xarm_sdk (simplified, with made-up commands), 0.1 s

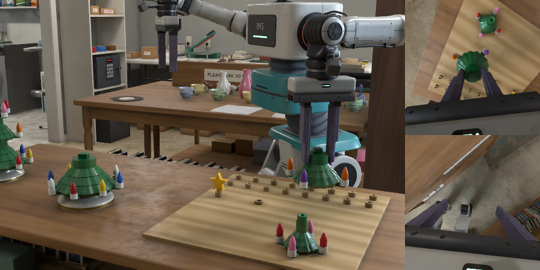R 404 -175 1032, 0 0 -100, 0 -100 0, 128. L 292 601 913, 0 0 -100, 99 -17 0, 43. Base. Camera 864 1517 1203, -32 -92 -23, -95 33 0
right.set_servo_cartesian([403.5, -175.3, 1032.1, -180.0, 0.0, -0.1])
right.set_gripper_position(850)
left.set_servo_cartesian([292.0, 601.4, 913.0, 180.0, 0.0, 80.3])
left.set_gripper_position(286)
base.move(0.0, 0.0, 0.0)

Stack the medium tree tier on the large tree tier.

right.set_servo_cartesian([403.6, -176.4, 1031.4, -179.9, 0.0, -0.1])
left.set_servo_cartesian([293.6, 599.8, 914.0, 180.0, 0.0, 79.8])
left.set_gripper_position(235)
base.move(9.2, -0.5, -4.9)
